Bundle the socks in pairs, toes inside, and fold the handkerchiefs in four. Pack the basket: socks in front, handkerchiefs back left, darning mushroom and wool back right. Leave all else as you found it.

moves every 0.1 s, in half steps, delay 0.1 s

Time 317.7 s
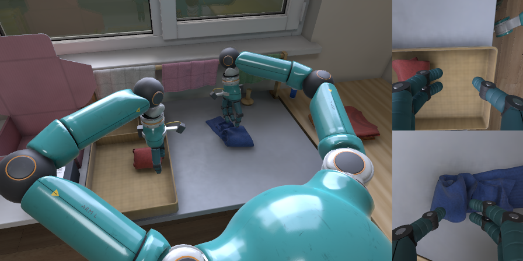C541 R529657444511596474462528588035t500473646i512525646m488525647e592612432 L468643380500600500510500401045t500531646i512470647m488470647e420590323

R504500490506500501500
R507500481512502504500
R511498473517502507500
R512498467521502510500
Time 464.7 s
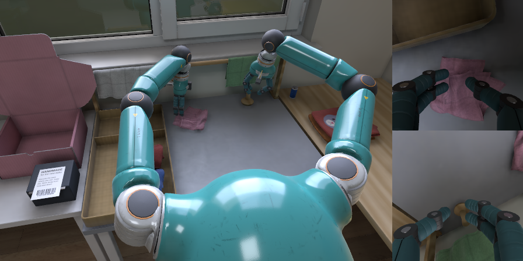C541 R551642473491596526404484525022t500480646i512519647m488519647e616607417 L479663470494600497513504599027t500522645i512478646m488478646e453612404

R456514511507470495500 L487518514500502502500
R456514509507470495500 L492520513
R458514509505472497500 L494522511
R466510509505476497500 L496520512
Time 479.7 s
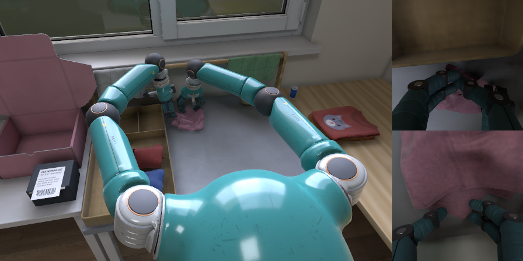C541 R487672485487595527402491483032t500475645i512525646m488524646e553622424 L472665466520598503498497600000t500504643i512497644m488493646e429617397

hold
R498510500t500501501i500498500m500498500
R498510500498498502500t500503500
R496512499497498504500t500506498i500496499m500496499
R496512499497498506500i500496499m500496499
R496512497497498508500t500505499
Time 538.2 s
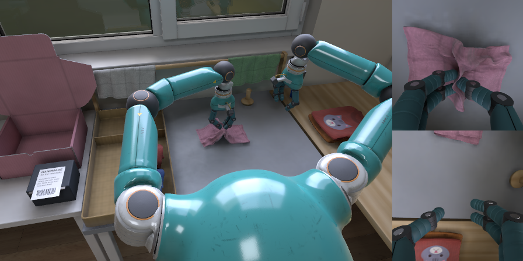C541 R576642452497599513464486592039t500471645i512527647m488527647e636603401 L520664446503600501403503477000t500507643i512492645m488493645e457611404

L497450504i500507497m500506498
L495450503
L495450503
L493452505
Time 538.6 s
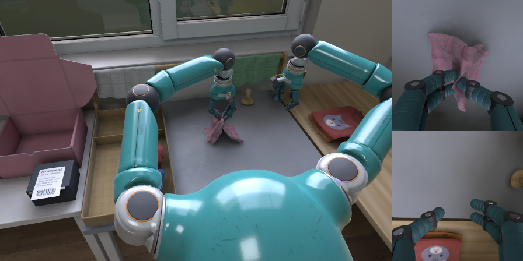C541 R576642452497599513464486592039t500471645i512527647m488527647e636603401 L520653447503600501403503477000t500507643i512492645m488494645e458606403

L486458510500500502500
L479468515499500504500
L471478517499502506500
L462484520499502508500
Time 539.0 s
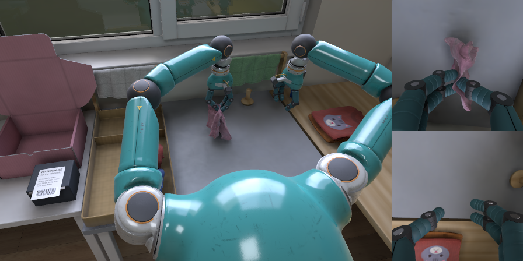C541 R576642452497599513464486592039t500471645i512527647m488527647e636603401 L516645450501600501403502477000t500507643i512492645m488494645e459601402

L458486523499502508500
L458486523499502508500
L460486524499502508500
L462486522499502508500
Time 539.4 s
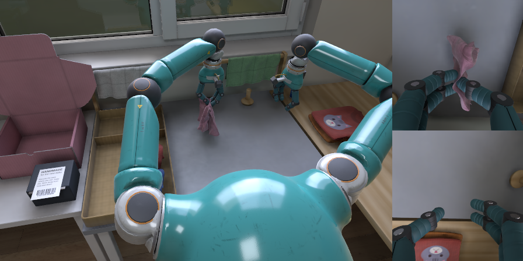C541 R576642452497599513464486592039t500471645i512527647m488527647e636603401 L507641455496600499402496479000t500507643i512492645m488494645e460600401

L468490519499502508500
L478492512499502506500
L489496506
hold
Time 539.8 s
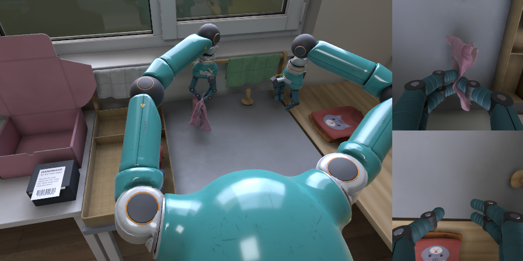C541 R576642452497599513464486592039t500471645i512527647m488527647e636603401 L501639458491600499402491480000t500507643i512492645m488494645e462599401

hold
hold
hold
hold
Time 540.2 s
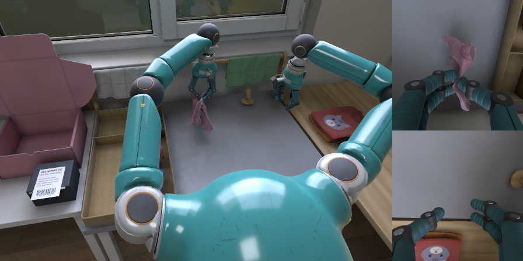C541 R576642452497599513464486592039t500471645i512527647m488527647e636603401 L501639458491600499402491480000t500507643i512492645m488494645e462599401

hold
hold
hold
hold
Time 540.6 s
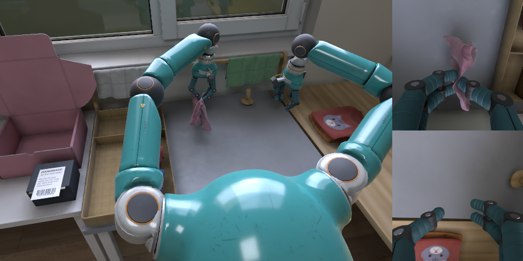C541 R576642452497599513464486592039t500471645i512527647m488527647e636603401 L501639458491600499402491480000t500507643i512492645m488494645e462599401

hold
hold
hold
hold
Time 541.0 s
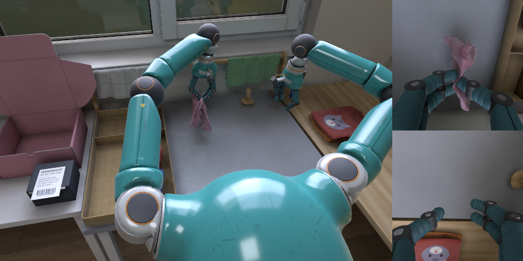C541 R576642452497599513464486592039t500471645i512527647m488527647e636603401 L501639458491600499402491480000t500507643i512492645m488494645e462599401

hold
hold
hold
hold
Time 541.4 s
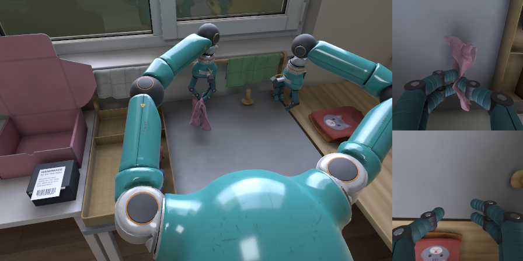C541 R576642452497599513464486592039t500471645i512527647m488527647e636603401 L501639458491600499402491480000t500507643i512492645m488494645e462599401

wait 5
L489504502498500502500
L477508506497500506500
L466512509499500508500
L462514510499500508500
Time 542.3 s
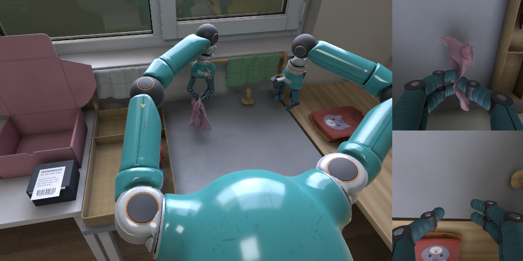C541 R576642452497599513464486592039t500471645i512527647m488527647e636603401 L498640459489599497403489481000t500507643i512492645m488494645e462599401

L460514510499500508500
L460514510498500510500
L460512510498500510500
L458512511498500510500
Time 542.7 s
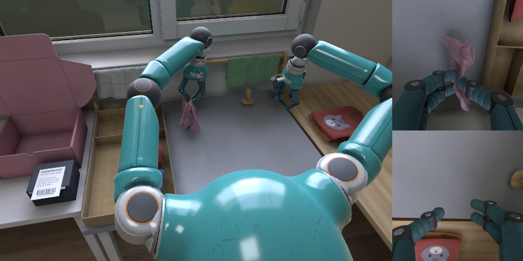C541 R576642452497599513464486592039t500471645i512527647m488527647e636603401 L490643461483598496403483481000t500507643i512492645m488494645e459600402

L458514509498500510500
L461516506498500510500
L461518502498500510500
L462520500498500510500e484498499
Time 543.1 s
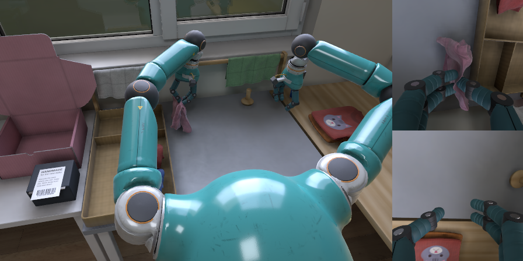C541 R576642452497599513464486592039t500471645i512527647m488527647e636603401 L480646463476597495405476481000t500507643i512492645m488494645e457602402

L462522498498500512500e484496497
L462520496498500512500e484500499
L462522496496500510500e482506499
L462522498496500510500
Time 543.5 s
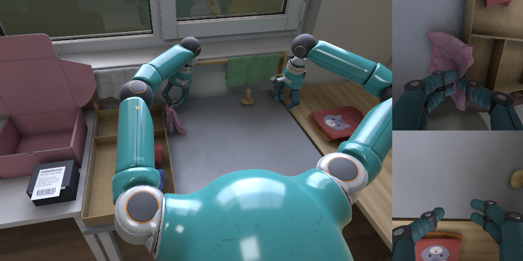C541 R576642452497599513464486592039t500471645i512527647m488527647e636603401 L472651462468595494407467481000t500507643i512493645m488494645e453602401

L462520498498500510500
L462520496498500510500
L460516495498500510500
L461512493499500508500
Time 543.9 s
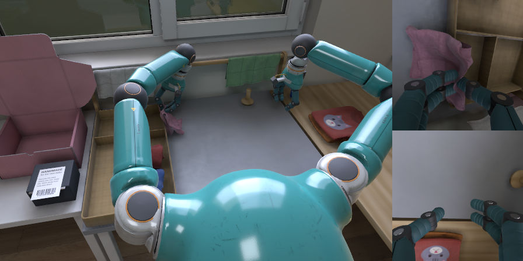C541 R576642452497599513464486592039t500471645i512527647m488527647e636602401 L463655462461592492410460482000t500507643i512493645m488494645e449604401

L459506493499500504500
L457504493500500502500
L457502491500500502500
L457502491500500502500
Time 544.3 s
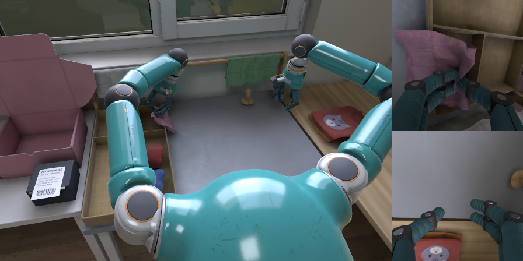C541 R576642452497599513464486592039t500471645i512527647m488527647e636602401 L454657460458590491412457482000t500507643i512493645m488494645e443604400

L457502491500500502500
L457502491500500502500
L455502490499500504500
L455502490
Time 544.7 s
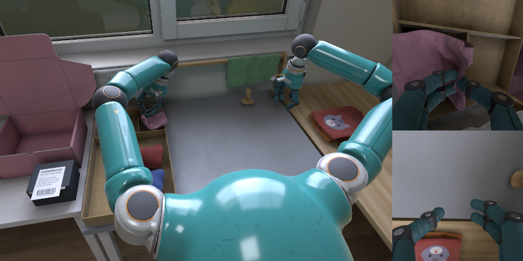C541 R576642452497599513464486592039t500471645i512527647m488527647e636602401 L445657458456590491412455482000t500507643i512493645m488494645e436603397

L457502491498500502500
L459502491
L464502494500500502500
L474500496
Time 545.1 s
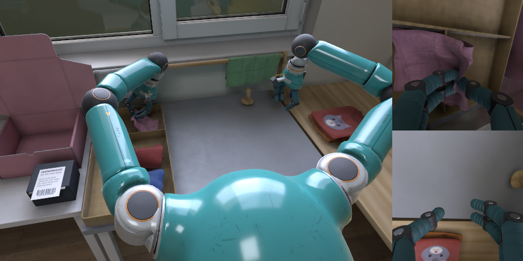C541 R576642452497599513464486592039t500471645i512527647m488527647e636602401 L435658456455589490413454483000t500507643i512493645m488494645e430603394

L486500498
hold
hold
hold
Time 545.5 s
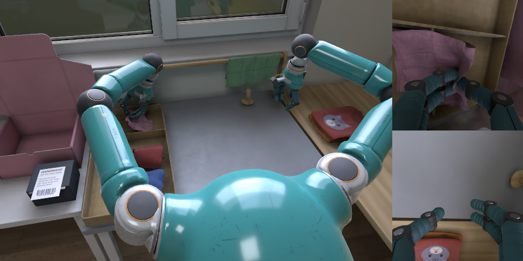C541 R576642452497599513464486592039t500471645i512527647m488527647e636602401 L431658456454588491413453483000t500507643i512493645m488494645e427603393

hold
hold
hold
hold
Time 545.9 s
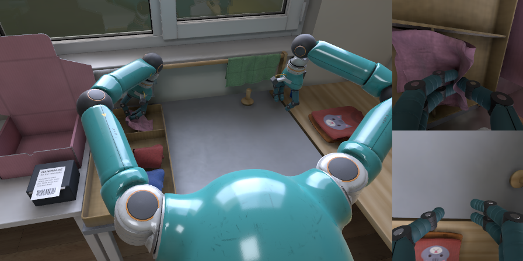C541 R576642452497599513464486592039t500471645i512527647m488527647e636602401 L431658456454588491413453483000t500507643i512493645m488494645e427603393

hold
hold
L494504499
L486508498500500502500
